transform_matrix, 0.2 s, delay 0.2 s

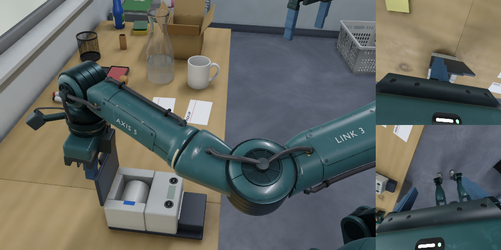R 411 64 330, 0 0 -100, 0 -100 0, 110. L 440 639 165, 8 7 -99, 70 -71 1, 0. Camera -31 779 660, 61 -49 -63, -61 -79 2
right matrix: 1.000 0.000 0.000 0.411 0.000 -1.000 0.001 0.064 0.000 -0.001 -1.000 0.330; gripper: 0.110
left matrix: 0.705 0.705 0.082 0.440 0.701 -0.710 0.071 0.639 0.108 0.008 -0.994 0.165; gripper: 0.000

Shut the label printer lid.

left matrix: 0.708 0.705 0.038 0.401 0.705 -0.709 0.019 0.600 0.041 0.013 -0.999 0.141
